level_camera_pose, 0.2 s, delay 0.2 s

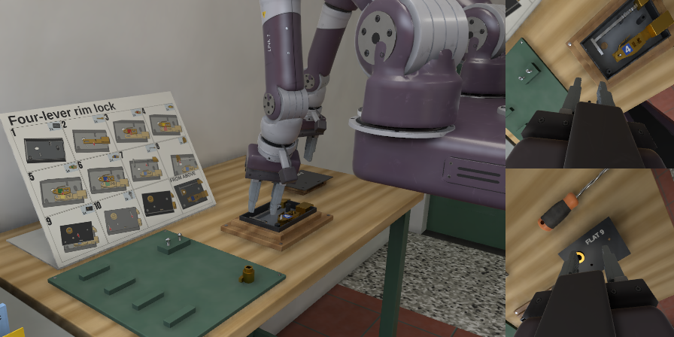R 132 350 1279, -10 97 21, 89 0 46, 46. L 25 343 896, -15 95 28, 99 14 8, 32. Base. Camera 424, 0 29 96, 100 -1 0
R533587570490597521589500546046 L506586474485595528599514508032 B500500500

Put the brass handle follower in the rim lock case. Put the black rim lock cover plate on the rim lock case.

R529589565490597521589499546046 L501587450490599510594513468032
